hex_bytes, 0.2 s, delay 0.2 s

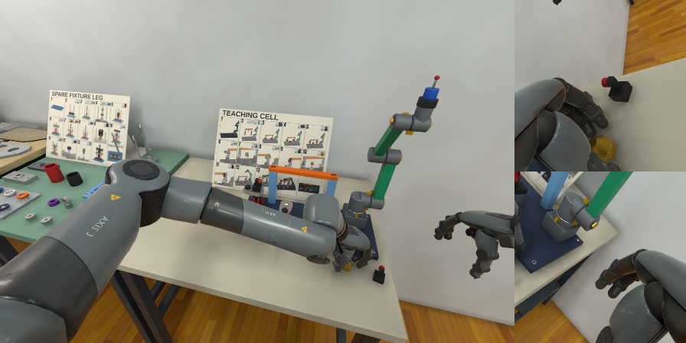R 435 420 328, 0 100 1, -1 -1 100, 78, tips 17 0 123, 28 94 125, 6 94 124, -13 40 66. L 239 537 379, 0 100 0, -95 0 -31, 42, tips 17 -17 123, 26 -76 124, 6 -75 125, -13 -41 67. Base. Head 17 33. Camera 553, 0 55 84, 100 0 0

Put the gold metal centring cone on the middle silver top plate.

8008008008008008002FE800800800800800800800800800800800800800800800800800800D317FC7C88027FD85380180081D801800800800800800800800800
